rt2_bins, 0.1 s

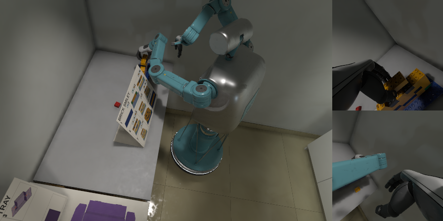R 385 6 359, 0 0 -100, 72 -70 0, 52, tips 15 13 125, 21 80 125, 4 80 125. L 633 26 151, 0 0 -100, -86 -51 0, 27, tips 15 -25 124, 22 -66 125, 5 -67 125. Base. Camera -101 910 1232, 26 -49 -83, -79 -61 11

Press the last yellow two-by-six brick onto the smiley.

0 128 128 128 128 128 128 115 128 128 128 128 128 128 128 128 128 128 128 124 126 127 128 224 128 128 128 128 128 128 128 128 128 128 128 128
